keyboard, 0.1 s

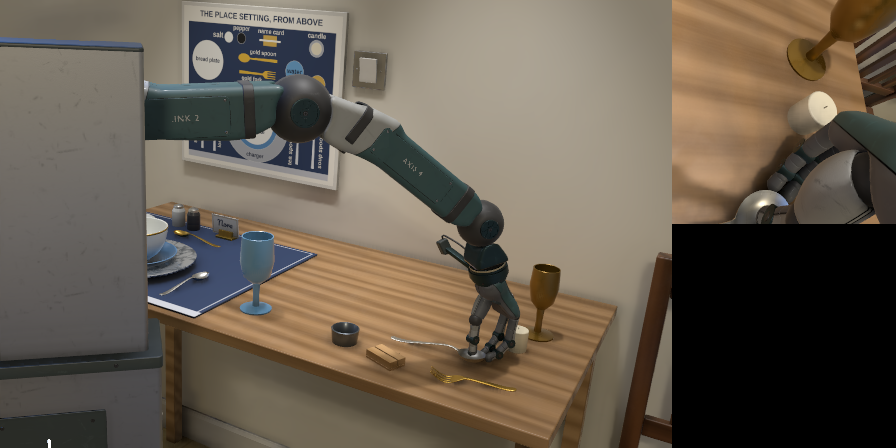R 286 564 1151, -31 94 -17, 88 35 32, 14, tips 15 33 125, 21 61 125, 4 62 125. Base. Camera 583, 2 29 96, 100 -6 0

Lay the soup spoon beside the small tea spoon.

> x9 thumb 0 1 0 index 0 -2 0 middle 0 -1 0
